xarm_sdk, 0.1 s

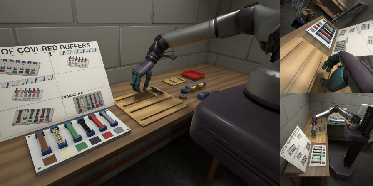R 562 2 60, 0 4 -100, -12 99 4, 22, tips 15 28 124, 24 65 125, 6 65 125, -10 40 66, -22 39 60. Base. Camera -33 405 398, 74 -50 -45, -53 -85 6
arm.set_servo_cartesian([562.4, 1.9, 59.9, 177.9, 0.0, -173.3])
arm.set_gripper_position(195)
arm.move_thumb(15.3, 27.9, 124.3)
arm.move_index(23.9, 64.8, 125.2)
arm.move_middle(6.2, 65.0, 125.1)
arm.move_ring(-10.0, 40.3, 66.3)
arm.move_little(-21.7, 39.3, 59.5)
base.move(0.0, 0.0, 0.0)

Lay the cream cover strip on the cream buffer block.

arm.set_servo_cartesian([585.5, -61.9, 57.1, 177.5, 0.1, -173.3])
arm.set_gripper_position(196)
arm.move_thumb(15.3, 28.0, 124.3)
arm.move_index(24.6, 65.6, 125.9)
arm.move_middle(6.4, 64.8, 124.6)
arm.move_ring(-10.0, 40.3, 66.4)
arm.move_little(-21.3, 39.3, 59.0)
base.move(0.1, 0.0, 0.0)
